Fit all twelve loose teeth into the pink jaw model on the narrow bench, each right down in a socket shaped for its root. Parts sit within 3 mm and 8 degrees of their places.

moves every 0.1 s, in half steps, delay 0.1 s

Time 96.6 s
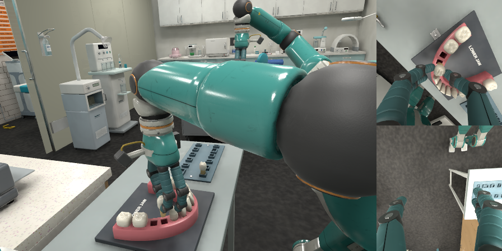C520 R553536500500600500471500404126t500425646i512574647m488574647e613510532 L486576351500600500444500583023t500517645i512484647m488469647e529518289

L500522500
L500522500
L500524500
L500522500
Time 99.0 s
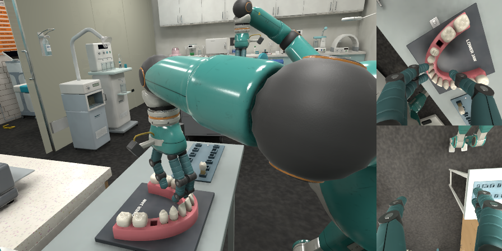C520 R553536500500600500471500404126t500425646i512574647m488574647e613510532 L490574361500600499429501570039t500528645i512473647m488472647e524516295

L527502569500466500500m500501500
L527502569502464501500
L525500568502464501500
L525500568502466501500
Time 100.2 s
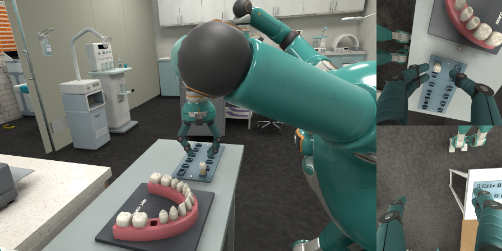C520 R553536500500600500471500404126t500425646i512574647m488574647e613510532 L507576404500600500400500505038t500528645i512473647m488473647e509508328

hold
L501502503500498500500
hold
hold
L499522497t500495500i500505500m500505500
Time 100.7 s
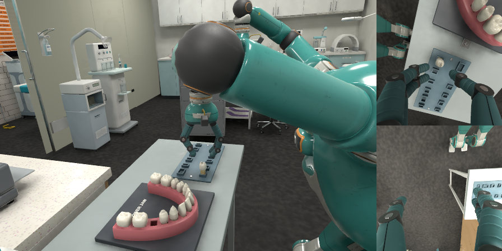C520 R553536500500600500471500404126t500425646i512574647m488574647e613510532 L508578407499600500400499499038t500528645i512473647m488473647e508508333

L499542497
L499546497i500505500m500505500
L500536500t500497499i500503499e495510503
L500520500t500501500i500501500m500501500e499502504
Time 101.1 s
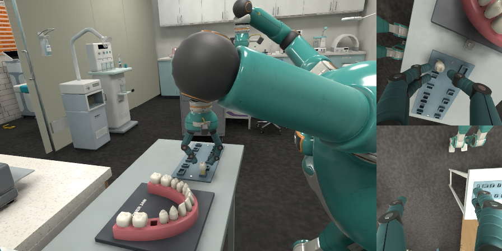C520 R553536500500600500471500404126t500425646i512574647m488574647e613510532 L508584407499600500400499499029t500524645i512477647m488477647e507511333

Lt500499500
Lt500500501
L500500500
Lt500497501i500502501m500497500
hold
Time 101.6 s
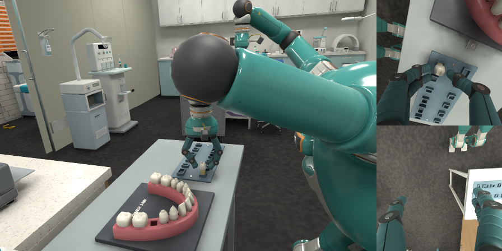C520 R553536500500600500471500404126t500425646i512574647m488574647e613510532 L508587407499600500400499499027t500522646i512478647m488478647e507511333

Lt500496500i500502500m500497500
Lt500496500i500504500m500497500
Lm500497500
Li500504500m500497500
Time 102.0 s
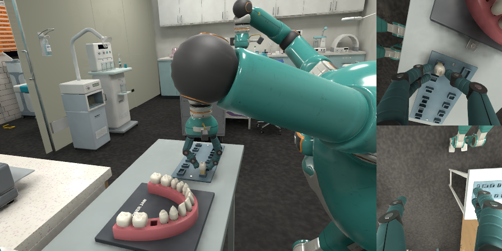C520 R553536500500600500471500404126t500425646i512574647m488574647e613510532 L508587407499600500400499499023t500518646i512481647m488475647e507511333

Li500504499m500497500
Li500504499m500497500
Lt500500499i500505498m500497500
Lm500497500
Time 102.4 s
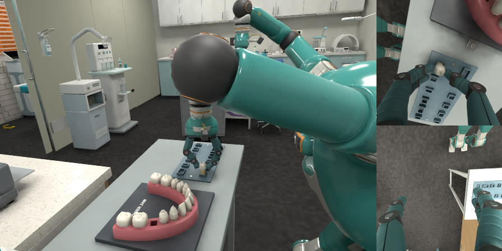C520 R553536500500600500471500404126t500425646i512574647m488574647e613510532 L508587407499600500400499499023t500518646i512484647m488471647e507511333

Lt500500499i500505499
Lt500499499i500504499
Lt500498499
L500496500t500496499
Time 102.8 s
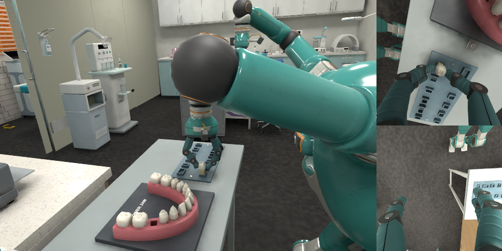C520 R553536500500600500471500404126t500425646i512574647m488574647e613510532 L508587407499600500400499499025t500519646i512486646m488469647e507511333

L500478500
L500456500500502500500
L498436499500510500500
L496426492500520500500
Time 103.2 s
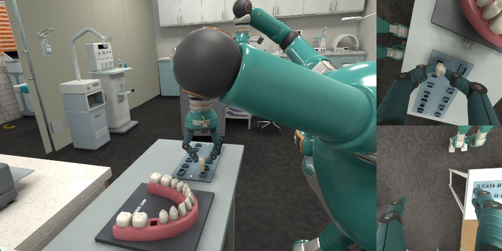C520 R553536500500600500471500404126t500425646i512574647m488574647e613510532 L508580407499600500400499500024t500518645i512485647m488469647e508510333

L486440471500528500500
L475462446500534500500
L467484431498538499500
L464494426498538499500e518510436
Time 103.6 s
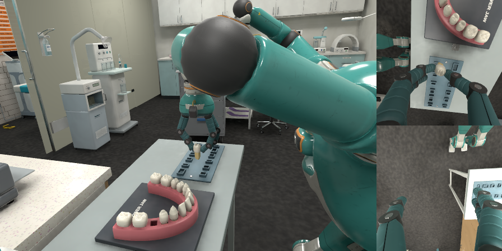C520 R553536500500600500471500404126t500425646i512574647m488574647e613510532 L504569399499600501403499522024t500518645i512485647m488469647e511507325

L463498424500538500500
L465498424500538500500
L465500424500538500500
L463498425500538500500
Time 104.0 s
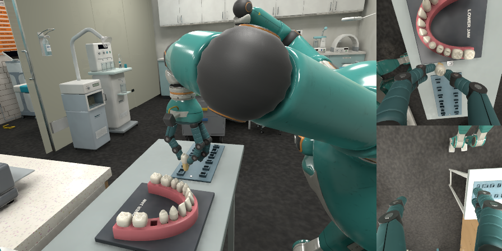C520 R553536500500600500471500404126t500425646i512574647m488574647e613510532 L495569380499600501414499552024t500518645i512485647m488469647e516512307

L463498424498538499500
L465498424498538499500
L464498426500538500500
L464498426500538500500e529508461
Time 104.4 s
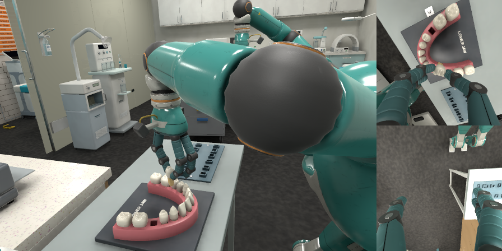C520 R553536500500600500471500404126t500425646i512574647m488574647e613510532 L488568366500600501430500571024t500518645i512485647m488469647e521515299

L464504426499536502500e530504465
L468510434499536502500
L480526456500530500500
L490538478500520500500
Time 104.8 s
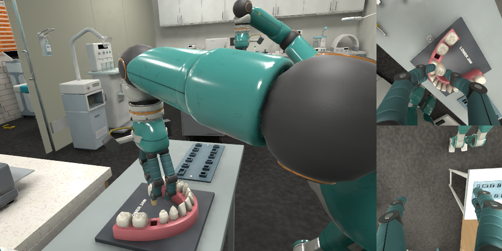C520 R553536500500600500471500404126t500425646i512574647m488574647e613510532 L481571350500600501453499588024t500518645i512485647m488469647e527517290

L495528494498510499500
hold
hold
L502500501
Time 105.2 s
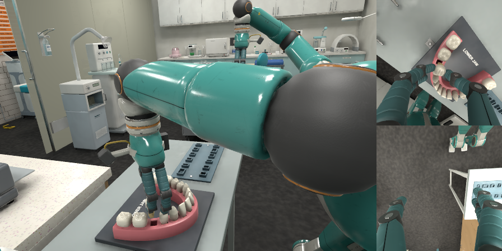C520 R553536500500600500471500404126t500425646i512574647m488574647e613510532 L480574349500600500457500590024t500518645i512485647m488469647e527518290

L502502501502500501500
L503510499504500501500
L505520497504500501500
L504524499
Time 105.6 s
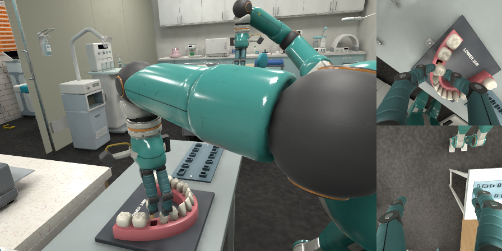C520 R553536500500600500471500404126t500425646i512574647m488574647e613510532 L480576349499600502457498590024t500518645i512485647m488469647e528518290

L502522501
L498522499
L498522499
L500522500
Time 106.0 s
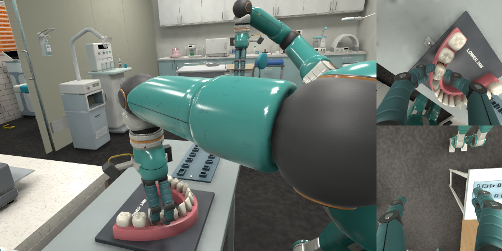C520 R553536500500600500471500404126t500425646i512574647m488574647e613510532 L481582349499600502457498590024t500518645i512485647m488469647e528520289

L502520501
L500512500
L500504500
Lt500499500
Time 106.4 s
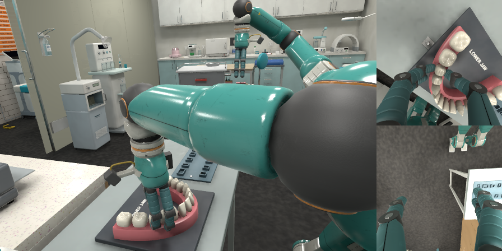C520 R553536500500600500471500404126t500425646i512574647m488574647e613510532 L481584349499600502457498590024t500518645i512485646m488469647e528521289

hold
Li500503499
L500500500t500499500i500501500
Lt500500499i500499500m500499500
Lt500502500i500497500m500497500
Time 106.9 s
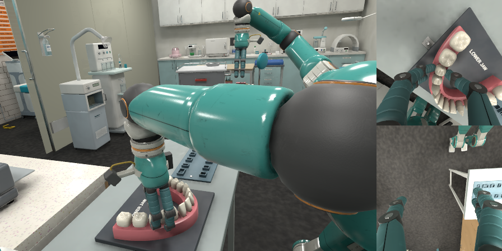C520 R553536500500600500471500404126t500425646i512574647m488574647e613510532 L481584349499600502457498590024t500519646i512485646m488469647e528521289

Lt500503500i500496500m500496500
Lt500505500i500495500m500495500
L500498500t500511500i500487500m500493500
Lm500497500
